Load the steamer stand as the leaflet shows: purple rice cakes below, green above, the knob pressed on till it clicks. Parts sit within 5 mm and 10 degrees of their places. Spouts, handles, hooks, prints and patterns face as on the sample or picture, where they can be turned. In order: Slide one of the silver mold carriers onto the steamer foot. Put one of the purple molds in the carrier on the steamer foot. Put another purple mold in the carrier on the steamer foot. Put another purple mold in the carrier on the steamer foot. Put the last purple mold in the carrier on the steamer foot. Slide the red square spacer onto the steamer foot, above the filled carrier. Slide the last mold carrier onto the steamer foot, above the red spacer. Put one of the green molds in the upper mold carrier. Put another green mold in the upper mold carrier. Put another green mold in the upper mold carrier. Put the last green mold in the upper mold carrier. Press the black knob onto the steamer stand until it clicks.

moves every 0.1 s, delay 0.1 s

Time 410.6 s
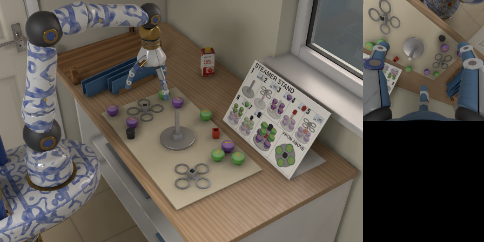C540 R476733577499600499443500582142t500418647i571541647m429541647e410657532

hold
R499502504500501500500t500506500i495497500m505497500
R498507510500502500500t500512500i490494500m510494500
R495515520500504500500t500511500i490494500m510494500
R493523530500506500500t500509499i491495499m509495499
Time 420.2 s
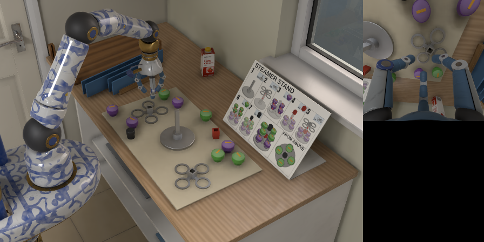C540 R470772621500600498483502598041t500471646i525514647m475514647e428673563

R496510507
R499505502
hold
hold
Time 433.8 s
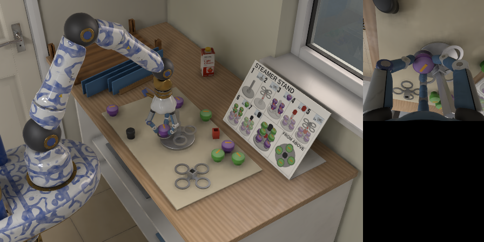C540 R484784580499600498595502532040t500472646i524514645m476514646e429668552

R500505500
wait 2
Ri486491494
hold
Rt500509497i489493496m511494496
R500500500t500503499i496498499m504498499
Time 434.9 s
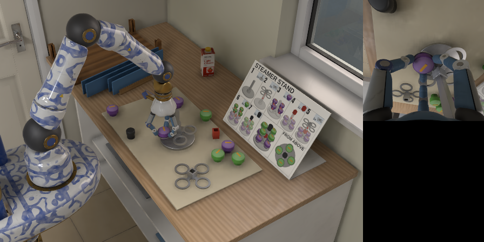C540 R484786580499600498595502532044t500470646i526515646m474515646e431669553

R500499500t500497500i502501500m498501500
R500492500t500498500m498501500
R498484501t500498500i502501500m498502500
R490479507500499500500i502501500m498502500
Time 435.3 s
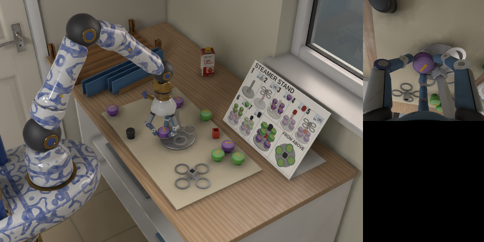C540 R484784580499600498595502532049t500467646i528516646m472516646e429668552

R480480515500498500500
R470487524500497500500
R463495529500496500500m499500500
R460500531500495500500t500499500
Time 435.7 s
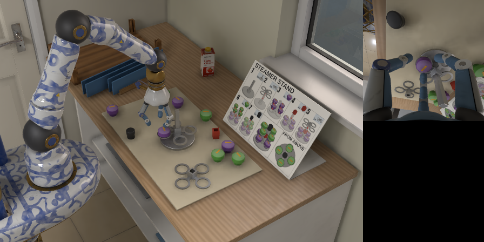C540 R475777587499600498594501535052t500466646i529517646m471517646e421665551

R460501531500494500500
R460501531501494501500
R460501532501494501500
R460501531501495500500
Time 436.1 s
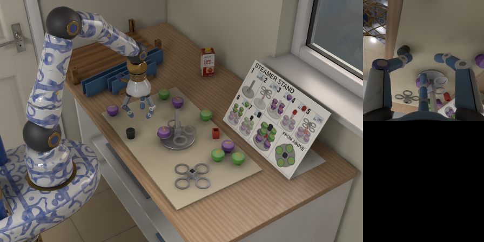C540 R460778599500600498591501542053t500465646i529517646m470517646e417664553

R460501531500495500500
R461501530500495500500
R463502529501495500500
R469505524501496500500
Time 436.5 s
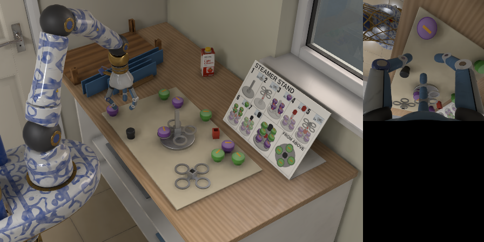C540 R442778613500600499587500549053t500465646i529517646m470517646e411665559

R476507518
R485508512500499501500
R492508506
hold
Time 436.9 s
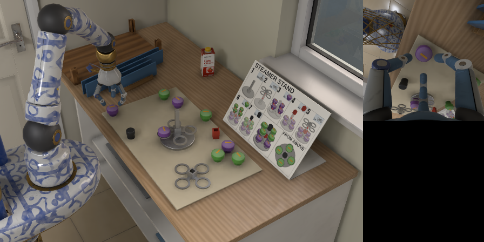C540 R433781620500600499585501552053t500465646i529517646m470517646e409666563

hold
hold
hold
R501506500501499500500
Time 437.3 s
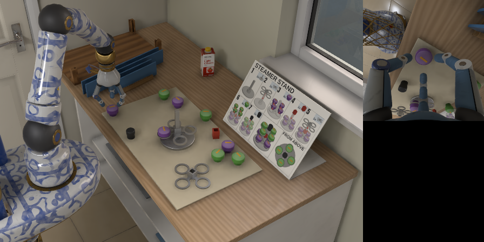C540 R432782620500600499585501552053t500465646i529517646m470517646e409667563

R502511499
R502516499
R501518500
R500515500
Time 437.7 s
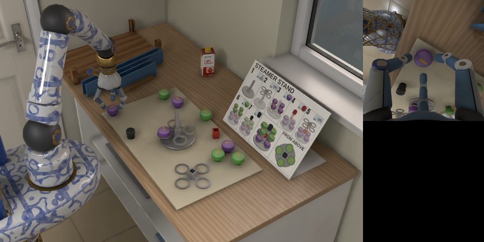C540 R433786620500600500585500553053t500465646i529517646m470517646e410668565

R500509500
hold
R500501500
hold
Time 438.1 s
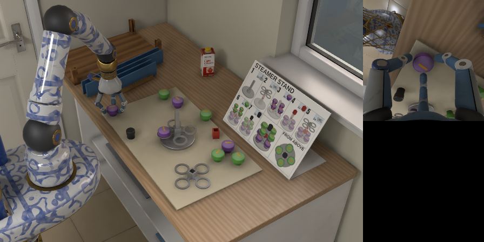C540 R433790620500600500585500553053t500465646i529517646m470517646e411669567

hold
Rt500502500i499499500m502499500
R499501500t500504500i497498500m504498500
hold
Rt500504501i497498501m504498501
Rt500504501i497498501
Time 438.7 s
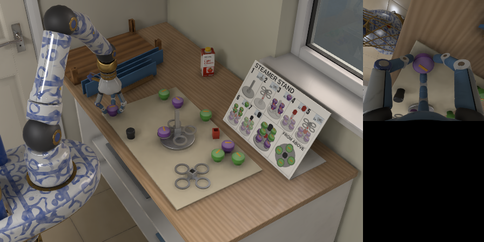C540 R433791620500600500585500553045t500469646i527516646m474515646e411670567

R500498499t500502499i498498499m503498499
R502491498t500506497i491495496m509495496
R506483495500499500500t500511496i486492494m514492494
R514472487500496500500t500512496i485492494m514492494
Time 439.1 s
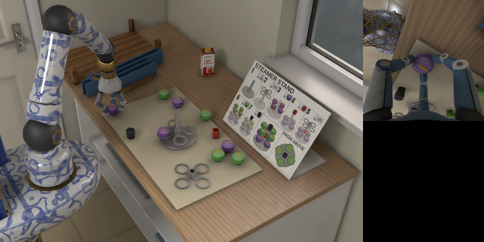C540 R434787619500600500585500553041t500471646i525514646m476514646e411668565

R522466478500491500500t500512496i485492494m515491494
R530464471500484500500
R534468467499478500500i485491494
R536472464499474500500
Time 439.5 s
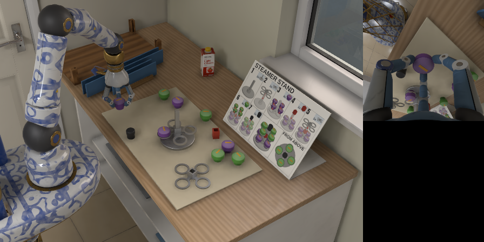C540 R445774609500600500572500570040t500472646i524514646m476514646e412662552

R538473463499471500500
R538475463499470500500
R539475464499469499500
R540476465499469499500
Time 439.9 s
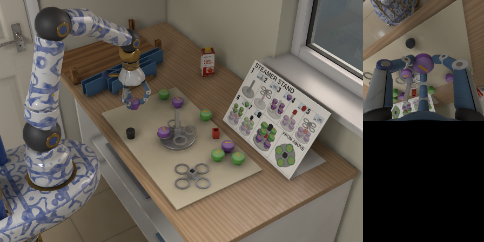C540 R461763593500600500536500593040t500471646i524514646m476514646e412659542

R541476465499468500500
R542476468499469500500
R544476470499469500500
R546478473499471499500
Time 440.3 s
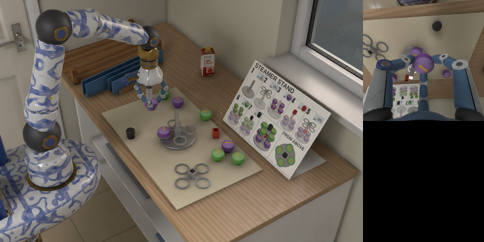C540 R476754581499600500498500600040t500471646i524514646m476514646e414659538

R547486477500473499500
R541508483500477499500
R533533488499483500500
R521548493499490499500
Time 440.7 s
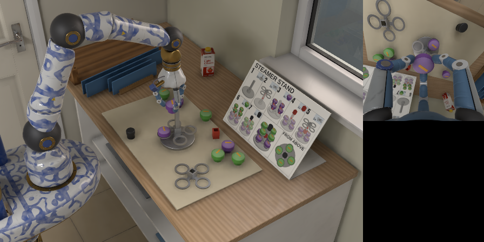C540 R495755572499600500460500592040t500471646i524514646m476514646e427663540

R512552496e522513512
R504546499e517511512
R501538500e513510509
R500526500
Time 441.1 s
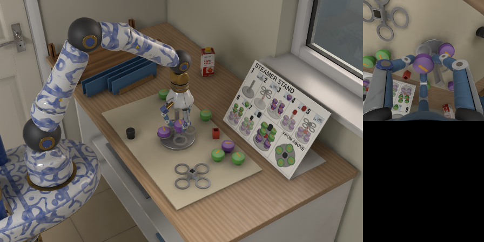C540 R499772571499600499457500590040t500471646i524514646m476514646e434667543

R499516500
hold
R499502500
R500500500
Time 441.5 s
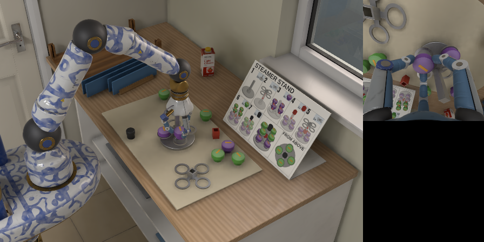C540 R499778571500600499457500590040t500471646i524514646m476514646e437669545

hold
R500500500
R500503500
R500506500501501500500
R500510501
R499511500
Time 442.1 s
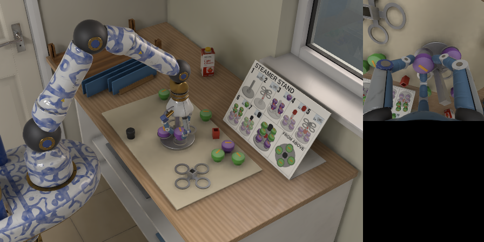C540 R499780571500600500458500591040t500471646i524514646m476514646e438670545

R500512500
R500510500
R500508500
R500505500
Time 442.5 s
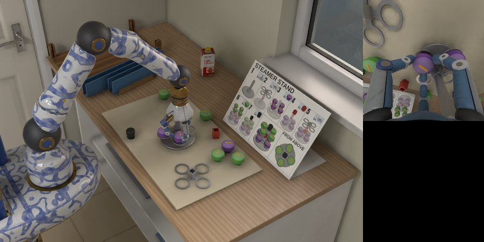C540 R499785571500600500458500591040t500471646i524514646m476514646e440672546

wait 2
Ri486491494m514490494
hold
Rt500509497i489493496m511493496
R500500500t500503499i496498499m504498499
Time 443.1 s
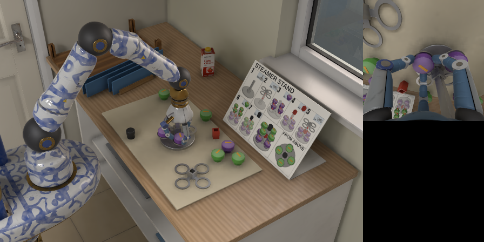C540 R499786571500600500458500591040t500471646i525514646m476514646e440672546

R500501500t500499500i501500500m500501500
Rt500499500i501501500m499501500
Rt500498500i501501500m499501500
Rt500498500i502501500m498501500
R500498500t500497500i503501500m497501500
R500492500i502501500m497502500
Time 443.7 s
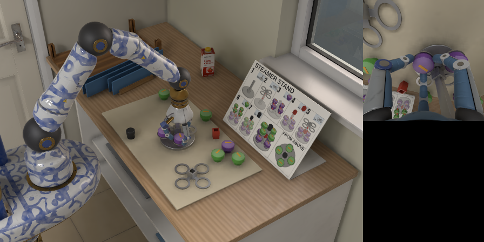C540 R499786571500600500458500591046t500468646i527516646m474515646e440672546

R503485500i502501500m497502500
R513480499500502500500t500499500
R524479497500504501500i501501500
R536486496500508501500
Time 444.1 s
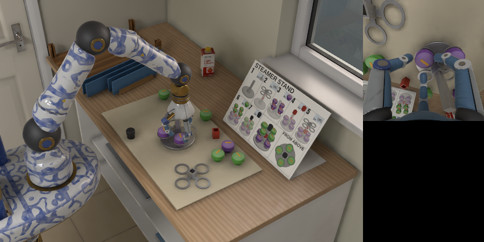C540 R502779571500600500460500592052t500466646i529517646m471517646e440672545

R545496495500511500500t500499500
R549501495500514500500
R548502496500515500500
R546503496500514499500
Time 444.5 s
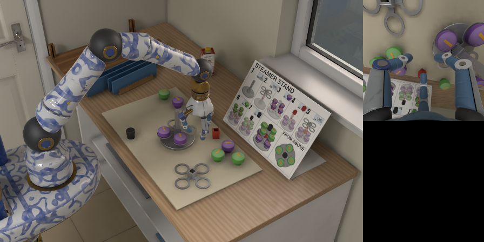C540 R521777569499600500476499597053t500465646i530517646m470517647e452682547

R545504495500512499500
R538506496500510499500
R530508497500507499500
R518508499500504499500
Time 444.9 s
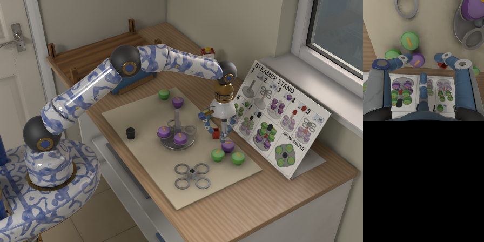C540 R536779567499600500491500600053t500465646i530517646m470517647e461693547

R509507499
R503504499
hold
hold
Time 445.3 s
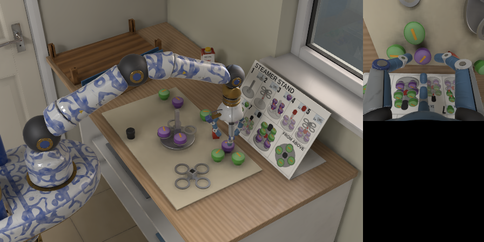C540 R541782567499600500494500600053t500465646i530517646m470517647e465699548

hold
R500505500500496500500
R500511499500492500500
R500516499500493500500
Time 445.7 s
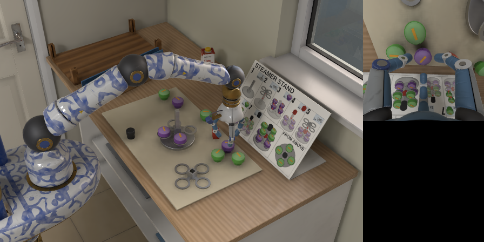C540 R541783567499600500491500600053t500465646i530517646m470517647e465699548

R500518500
R500515501500499500500
R500510500
hold
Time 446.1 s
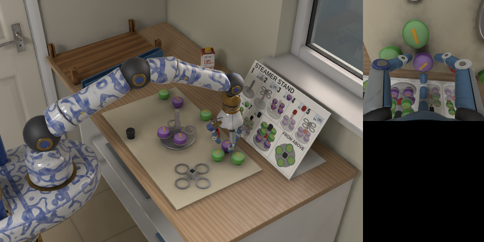C540 R541790567499600500486500599053t500465646i530517646m470517647e467702548

hold
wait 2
R500500500t500502500i498499500m502499500
R500501500t500504500i496498500m504497500
Rt500504500
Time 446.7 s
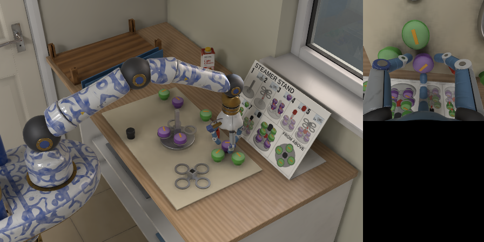C540 R541791567499600500486500599049t500467646i528516646m472516646e467702548

Rt500504500i497498500m504498500
Rt500500501i500500501m501500500
R500498500t500504499i495497498m506497498
R499492501t500509497i488493496m512493496
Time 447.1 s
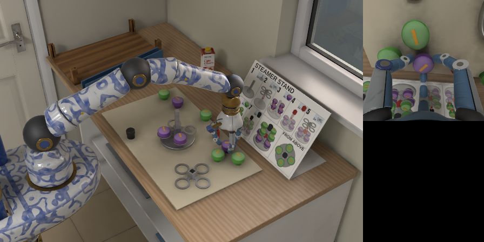C540 R541791567499600500486500599045t500469647i526515647m474515647e467702548

R497483504500501500500t500513495i484490493m516490493
R489474513500504500500i485491494
R481469523500510500500
R474471532500519500500m514492494
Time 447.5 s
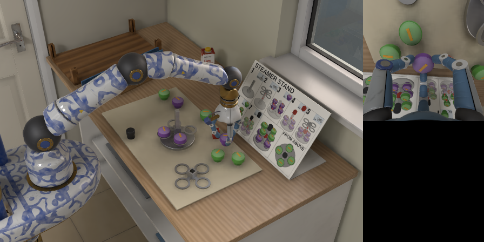C540 R539783570500600500490500599040t500471646i524514646m476514646e464699548

R470476537500528500500i486492494
R468480538500534500500e473481524
R466482538500537501500e472484524
R462484535500538501500
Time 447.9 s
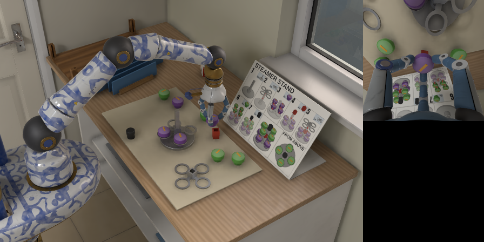C540 R524772587500600500537500593040t500471646i524514646m476514646e451687559

R459484530500538501500
R454484520501537500500
R452487509501535500500
R453499500500530501500
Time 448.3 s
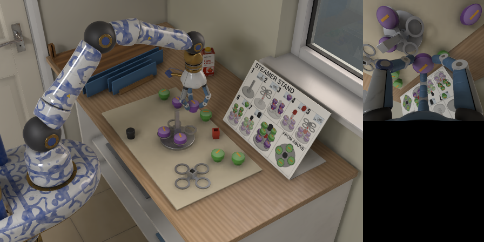C540 R506766596500600500579499561040t500471646i524514646m476514646e436677562

R460513495500524501500
R474524495500514501500
R486527496
R495523499
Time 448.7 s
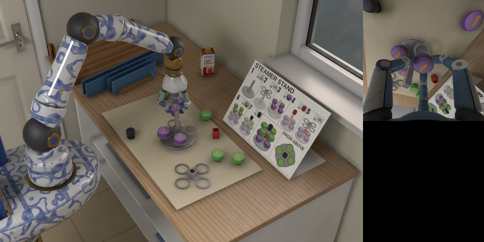C540 R494774595500600500591500541040t500471646i524514646m476514646e429673562

R499515500
hold
hold
R500500499
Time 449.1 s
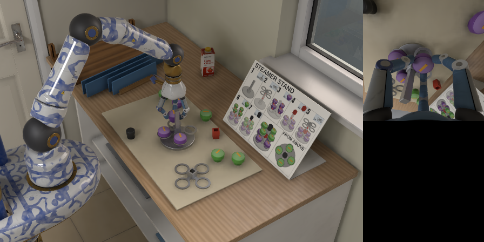C540 R493778594499600500591500542040t500471646i524514646m476514646e430674563

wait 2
R501503500499501500500
R501506500m514491493
R501510500499501500500
R500511500
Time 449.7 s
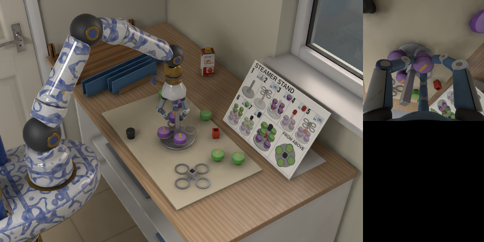C540 R493780594499600499591501541040t500471646i524514646m477514646e431675564

R500511500
R500511500
R500508500
R500504500
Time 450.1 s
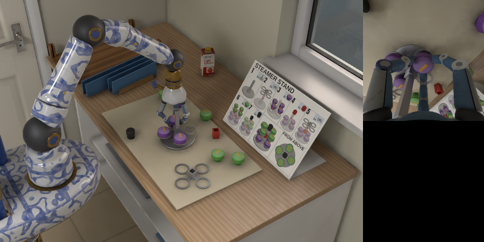C540 R493784594499600499591501541040t500471646i524514646m477514646e432677565

R500502500
hold
hold
R500499500
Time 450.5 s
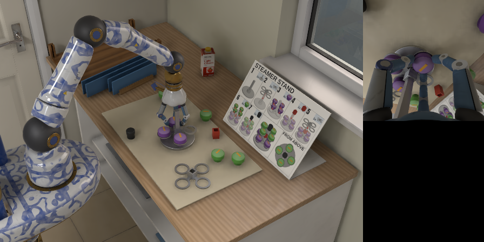C540 R494786594499600499591501541040t500471646i524514646m477514646e433677566

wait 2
R500500500t500506498i492496497m507495497
R500501500t500499500i499500500m501500500
Ri501500500m499500500
Rt500499500i502501500m499501500
Rt500498500i502501500m499501500
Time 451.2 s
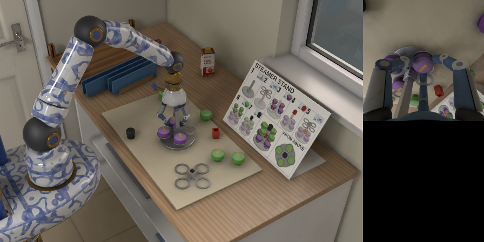C540 R494786594499600499591501541043t500469646i525514646m475514646e433677566

R500499500t500497500i502501500m498501500
R500492501i502501500
R500484504i502501500m497502500
R501479518499502500500i502501500m497502500
R503480534499505501500t500499500i502501500
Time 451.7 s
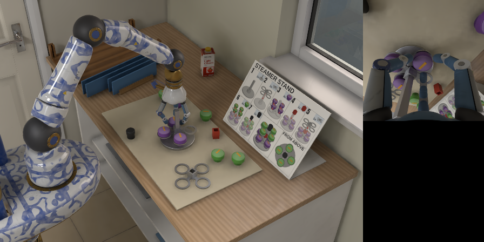C540 R494782596499600499592501540050t500466646i528516646m472516646e431677566

R504488546498508502500
R504497551498511503500
R504502553498512503500
R504503552498512502500
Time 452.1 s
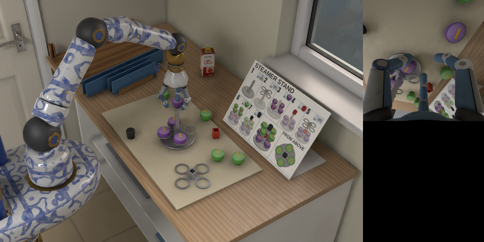C540 R495777615496600496596505528053t500465646i530517646m470517646e435688577

R503506543499510501500
R502508533500507501500
R502509520
R501509509
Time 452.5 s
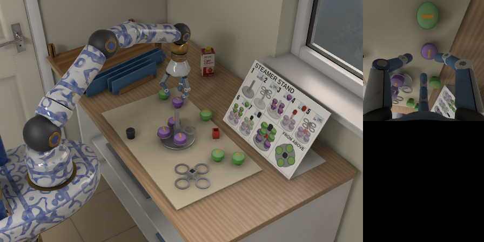C540 R496780631493600494598508515053t500465646i530517646m470517646e440702584

hold
R500501500
hold
hold
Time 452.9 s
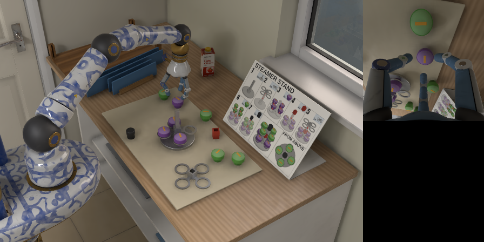C540 R496782633493600495599508515053t500465646i530517646m470517646e440702584

R501506500
R502512499500501500500
R501517499
R500518500
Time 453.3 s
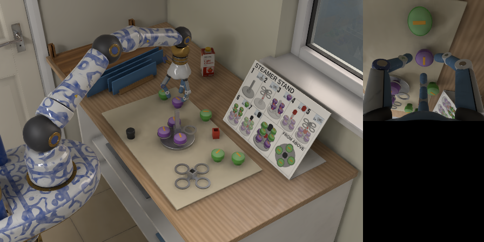C540 R497785632493600495599508515053t500465646i530517646m470517646e440703585

R500514501
R500509500
R500504500
hold
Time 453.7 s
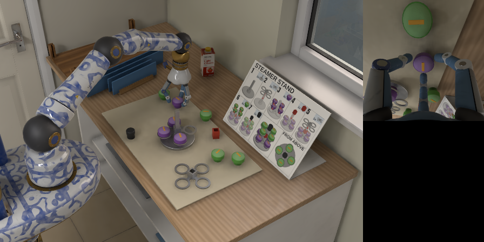C540 R497791633493600495599508515053t500465646i530517646m470517646e441706586

R500500500
hold
Rt500502500i498499500m501499500
R500500500t500504500i496498500m503498500
R500501500
Rt500504501i496498501m503498501
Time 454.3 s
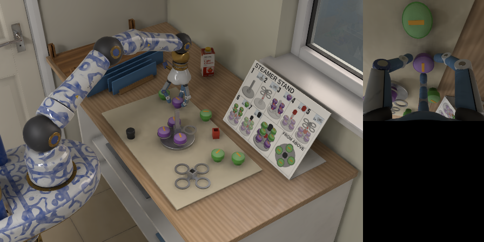C540 R497791633493600495599508515048t500468646i528516646m472516646e441706586

Rt500504501m503498501
Rt500503499i496498499m504498499
R500498500t500508497i489494496m510494496
R500492499t500510496i486492494m513492494
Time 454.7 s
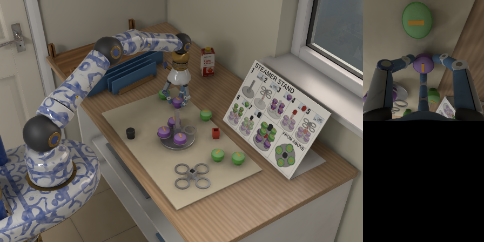C540 R497791633493600495599508515043t500471647i525515647m475515647e441706586

R501483495m512493495e495491499
R504474484500502500500m512493495e494481492
R507469472500505500500t500510496i487492494m513493495e495473486
R510473459500510500500
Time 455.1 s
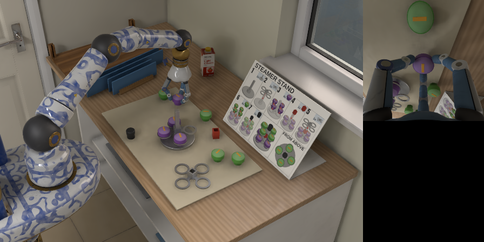C540 R498783629493600495599507513041t500471646i524514646m475514646e439699583

R512481451500514500500t500511496i486491494
R512490449500516500500m514492494
R513493448499517500500m515492494
R513496448499517500500i485491493
